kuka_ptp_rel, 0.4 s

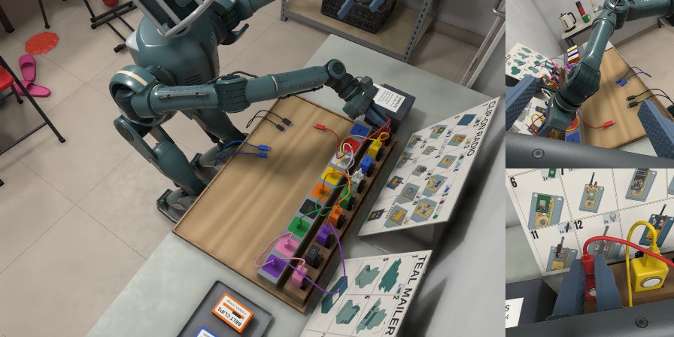R joints 112 -13 -116 53 -117 58 84, 684 102 126, 88 -1 -47, -1 -100 0, 12. L joints 110 58 -86 61 -11 96 -105, 477 287 305, -7 -98 -19, -77 18 -61, 110. Torso joints 204. Base. Camera 774 -768 1081, -29 47 -84, 85 53 0

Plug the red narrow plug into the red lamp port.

R: PTP_REL {A1 -2.36, A2 -0.30, A3 -1.51, A4 0.34, A5 -2.27, A6 -0.90, A7 2.68}
R: GRIP(0.0)
L: PTP_REL {A1 -0.19, A2 -0.41, A3 -0.08, A4 -0.70, A5 0.01, A6 0.26, A7 -0.16}
